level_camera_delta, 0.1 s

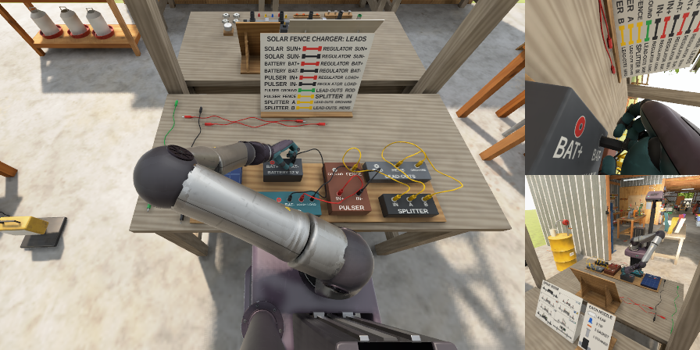R 126 705 431, 74 62 -27, 36 -3 93, 15, tips 18 26 107, 17 68 108, 6 44 74, -10 40 67, -22 40 58. Base. Head 0 62. Camera 1642, 0 88 47, 100 0 0

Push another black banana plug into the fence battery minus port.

R501500500500500500499t500499500i500499500m500500501r500500500l500500500 B500500500
